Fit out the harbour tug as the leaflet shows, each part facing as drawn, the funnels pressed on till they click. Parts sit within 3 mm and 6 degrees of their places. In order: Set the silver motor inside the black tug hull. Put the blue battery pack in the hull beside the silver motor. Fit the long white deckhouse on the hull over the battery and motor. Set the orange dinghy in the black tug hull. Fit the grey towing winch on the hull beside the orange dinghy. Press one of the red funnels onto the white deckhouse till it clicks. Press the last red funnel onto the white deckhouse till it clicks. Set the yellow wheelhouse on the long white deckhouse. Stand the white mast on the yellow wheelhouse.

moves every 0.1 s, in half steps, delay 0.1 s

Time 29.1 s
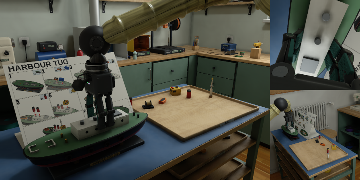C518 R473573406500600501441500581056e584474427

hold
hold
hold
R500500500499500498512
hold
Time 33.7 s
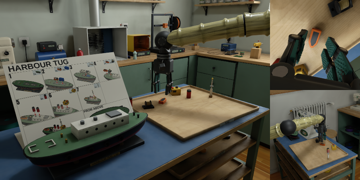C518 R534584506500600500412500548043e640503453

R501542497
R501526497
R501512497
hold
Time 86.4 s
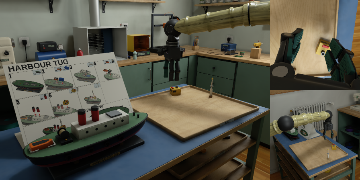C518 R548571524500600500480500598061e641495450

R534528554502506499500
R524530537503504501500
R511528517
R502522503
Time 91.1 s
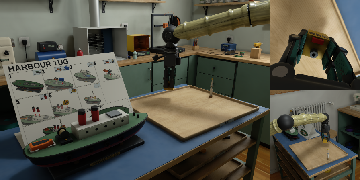C518 R542577513500600501532499595042e640490448

R444476402498558501500e476456478
R448476407498560501500e469454475
R450478411498560501500e467450472
R449478409497558499500e462450468
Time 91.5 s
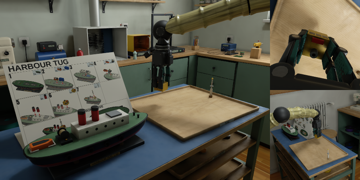C518 R529570491500600502570499572042e634479443

R443472404498558501500e454446463
R442472399500560500500e451444458
R444472402500558500500e448444455
R447474406498558501500e448446451
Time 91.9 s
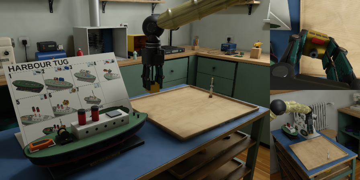C518 R517565471500600501594499534042e625467434

R446476404498558501500e446448447
R446474404500558500500e442448442
R446474404500558500500e442448438
R446474404498558501500e440452432
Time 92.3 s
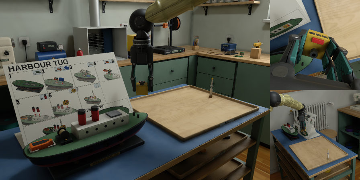C518 R505560451500600501600500491042e612455423

R447476406498558501500e441456429
R447478406500560500500e440458425
R446482404500558500500e438462421
R447496406500556500500e436470422
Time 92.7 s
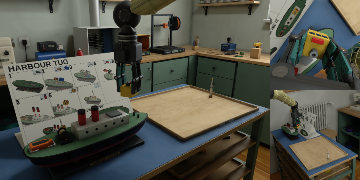C518 R493555430500600501586500448042e599445407

R452510417500552500500
R466526446499536503500
R483534471499518503500
R496530491
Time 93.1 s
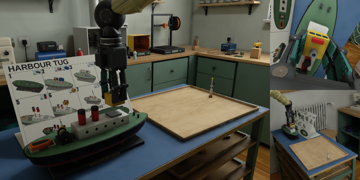C518 R483556413500600501562501421042e586440391

R500518500500502500500
R500508500
R502504499
R502504499
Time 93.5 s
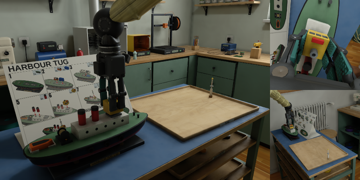C518 R482561412500600501559501419042e583441390

hold
hold
hold
R500500500
hold
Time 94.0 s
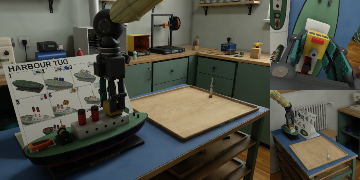C518 R483562412500600501559501419042e583441390

R501502502
R501502502
R501502502
hold
hold
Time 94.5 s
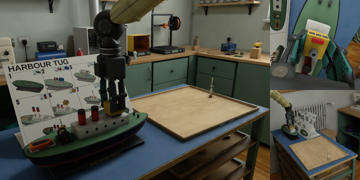C518 R483562412500600501559501419042e583441391

hold
R500498500501500502500
hold
R498502501
R498508501
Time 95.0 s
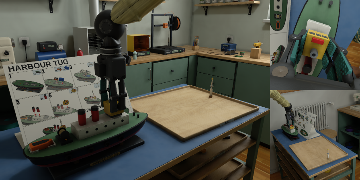C518 R483562413499600501559502419042e583441391

R500510500e499506510
R502510499
R502506499
R499504498
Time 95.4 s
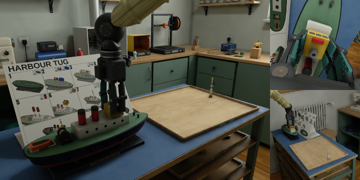C518 R483564413499600501559502419042e582442392

hold
hold
R500500500500500500512
hold
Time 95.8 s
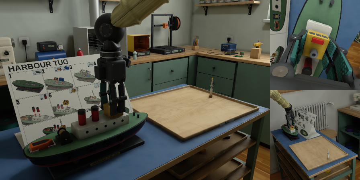C518 R483564413499600501559501419042e582442392

hold
hold
hold
hold
R500482500
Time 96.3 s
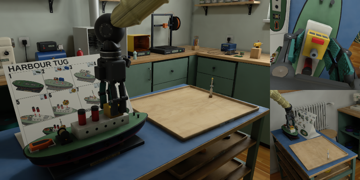C518 R483564413499600501559501419054e582442392

R503460501
R515436512500494500500
R529426526500488500500e559482516
R551444548500480500500e573490538
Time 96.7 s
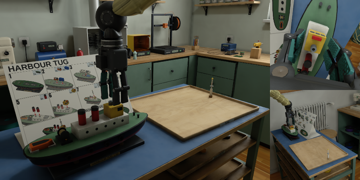C518 R485554415499600502562502421054e586439391

R568470565500472500481e581500549
R576490574500468500500e583510555
R576498574500466500500e580514555
R577504571499466498500e575518555
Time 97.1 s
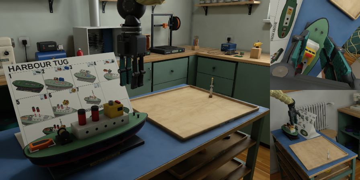C518 R500549429498600501577502436035e604439401

R578506573501468497500e577522554
R576508574501468497500e577528550
R575508573500468500500e577530547
R577506571500468500500e578530544
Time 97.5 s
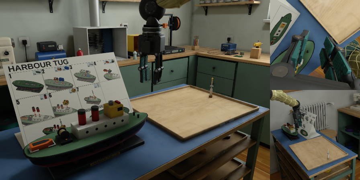C518 R516550445499600500590501457035e621444413

R578506573502468499500e575534541
R576506574502468499500e573538538
R576508574501468497500e572540536
R578506573501468497500e570540533
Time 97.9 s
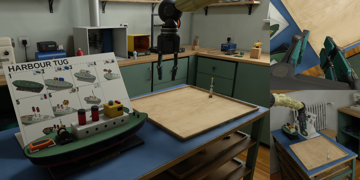C518 R534552461498600500598502481035e639452422

R578508573502468499500e570542530
R577506571502468499500e568544527
R576506574502468499500e564546524
R575506573501468497500e560546522
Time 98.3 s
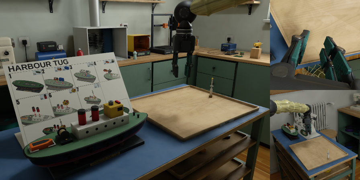C518 R551554476499600500600501505035e655461429

R578506573501468497500e558548519
R576506574500468500500e556546515
R575506573502468499500e553546515
R575504573502468499500e548546514
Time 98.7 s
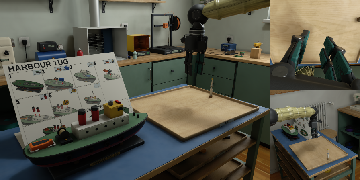C518 R568556493499600499596501530035e669473433

R574506571502468499500e541544511
R559506557502474499500e532536508
R544502540502482499500e529544514
R534500533502486499500e537580526
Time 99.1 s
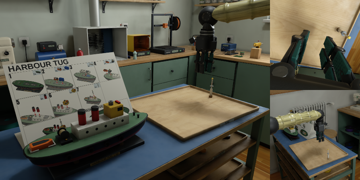C518 R582558506499600499587501549035e679483436

R534502530502486499500e538594528
R544508540502482499500e532588522
R554510553502476499500e528590520
R554520553502478499500e523596521
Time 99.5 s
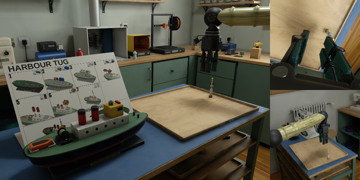C518 R591559515499600500580501560035e687500441

R545528542502482499500e517580515
R527528523501490497500e508554509
R508522504502496499500e505532504
R496512493e502520503
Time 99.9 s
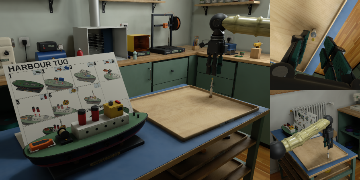C518 R600566523499600499572501569035e691517444

Re499510503
hold
hold
R491492482
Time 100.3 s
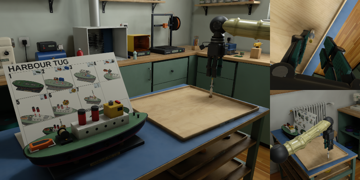C518 R600568524499600500572501569035e691519444

R487500480501500497500e496520505
R484514479e494532509
R487534484e498544508
R494548492e503546505
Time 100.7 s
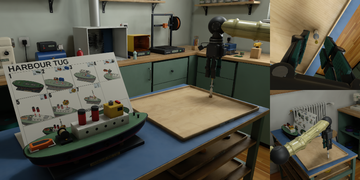C518 R598569521500600500572499569035e691521445

R501552497500500500500e503546505
R500550500e502544506
R501540502e501530504
R503532501e499516503
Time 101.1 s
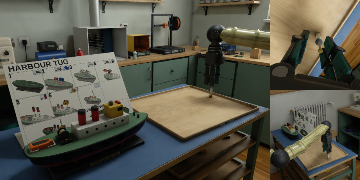C518 R597579520501600500572499569035e692529446

Re500506500
R500506500
hold
hold
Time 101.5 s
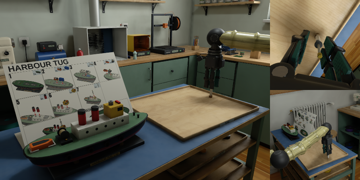C518 R598581520500600500572499569035e692531446

hold
hold
hold
R499502496
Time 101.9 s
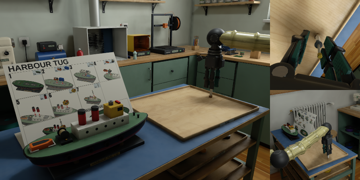C518 R598581520500600500572499569035e692531446

hold
hold
hold
R500502500500500500514
R501502502
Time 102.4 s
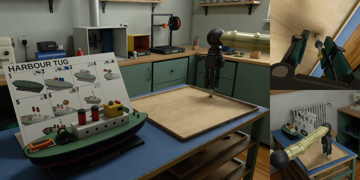C518 R598582520500600500572499569035e692531446

R502504503
R503504505
R503504505
R501504502
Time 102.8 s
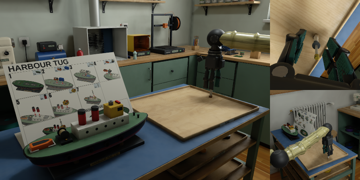C518 R599582522500600500572499569049e692531446

R502502499
hold
hold
hold
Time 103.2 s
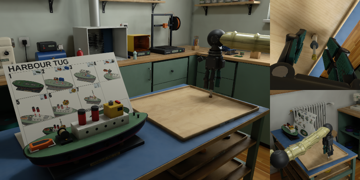C518 R599583522500600500572500569049e692531446

hold
hold
R497498495
hold
hold
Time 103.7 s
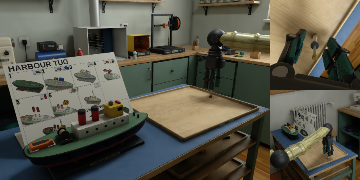C518 R599583522500600500572499569049e692531446

hold
R499500496498500501460
R499500496498500501460
R499500498500500500460
R499500498500500500469
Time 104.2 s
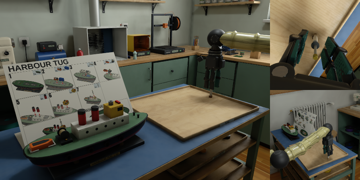C518 R599582522500600500572500569031e692531446

hold
hold
hold
hold
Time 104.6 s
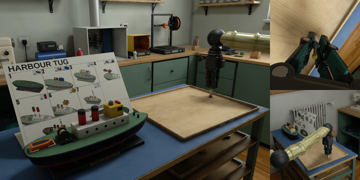C518 R599582522500600500572500569013e692531446

R499492496502500499500
R499482496
R498472497
R496466493
R484462484499496498500
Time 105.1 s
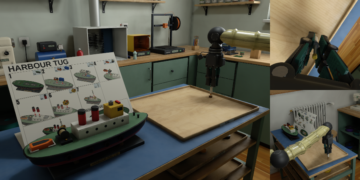C518 R599579522500600500572500569013e692530446

R474462472499490498500
R461464459500486500500
R449468450500484500500
R439470442500480500500
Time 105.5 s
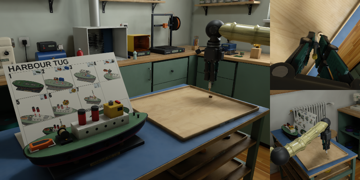C518 R594571517501600500568499574013e690525446

R432472435500476500500
R428474428500474500500e473474506
R425474427498474501500e473476506
R422476427498474501500
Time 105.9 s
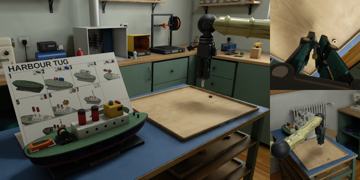C518 R580565504501600501554498584013e684515447

R422478427498472501500
R423480429498472501500
R427480431498474501500
R427478434498474501500e459474503
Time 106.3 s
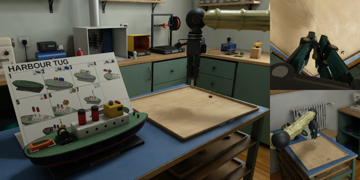C518 R563559487502600501536498593013e674504447

R428480435497472502500
R429484437497472502500
R433482439497472502500
R431480436498472501500e442464496
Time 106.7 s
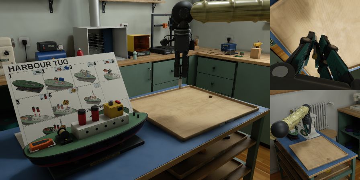C518 R545554471502600501516499599013e663495447

R423476429498474501500e436464495
R420474424498474501500e434462491
R422472422498472501500e430464489
R424474426501472502500e431466486
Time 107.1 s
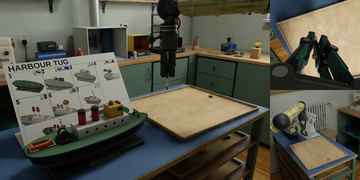C518 R529549457501600500496500600013e648486446

R424476430499474503500e430466485
R425476427498474501500e427470484
R424474426500472500500e425472481
R423474424500472500500e422472477
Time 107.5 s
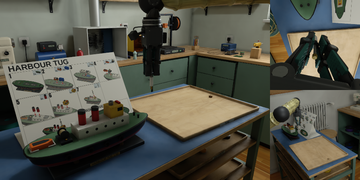C518 R513544441501600500476500597013e632478442

R425476427498474501500e424476476
R425478427498474501500e426480475
R425482427498474501500e425484473
R429486434498476501500e429486473
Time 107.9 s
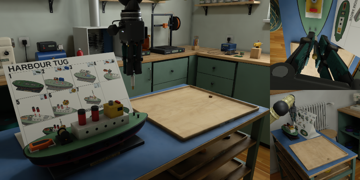C518 R496538425501600500456500590013e614473437

R438494440501478502500e437492477
R457504457499484503500
R473514475498490501500
R488516489
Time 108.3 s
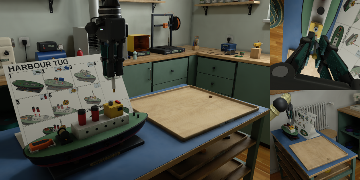C518 R483537413501600501443500582013e601471432

R496512498
R502508499
R502506499
R500504500
